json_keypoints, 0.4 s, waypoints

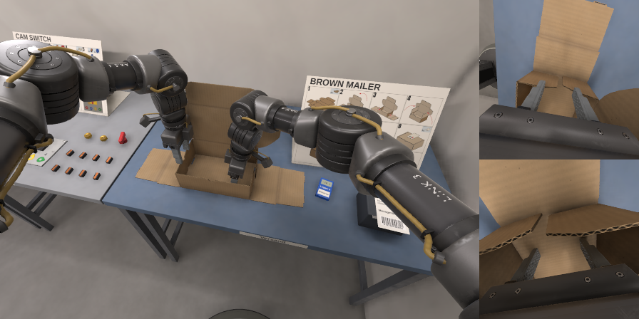R 583 27 836, 3 14 -99, -98 18 0, 78. L 617 201 910, -4 1 -100, 98 -17 -4, 54. Base. Head 2 50. Camera 122 0 1466, 65 2 -76, 3 -100 0
{"right": {"points": [579.7, 10.3, 954.7, 630.9, 18.2, 835.9, 534.6, 35.4, 835.8]}, "left": {"points": [621.3, 199.9, 1029.8, 653.3, 194.9, 908.6, 580.9, 207.8, 911.3]}, "base": [0.0, 0.0, 0.000], "head": [0.027, 0.869]}

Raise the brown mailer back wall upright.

{"right": {"points": [580.5, 10.0, 939.7, 631.6, 17.5, 820.8, 535.1, 35.3, 820.9]}, "left": {"points": [623.1, 201.2, 1020.0, 660.9, 194.8, 900.3, 587.4, 207.9, 899.7]}}
